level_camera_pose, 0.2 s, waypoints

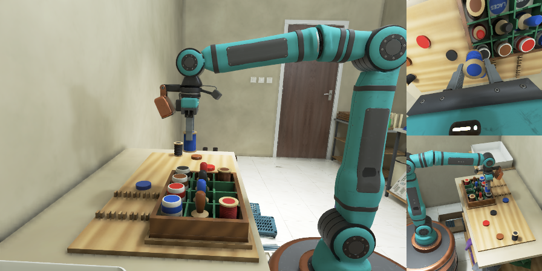R -39 165 789, 0 100 0, -3 0 -100, 45. Camera 366, 1 21 98, 100 -3 0
R490541447500600500497500400045

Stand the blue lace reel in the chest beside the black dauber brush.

R503541435500600500496500400039
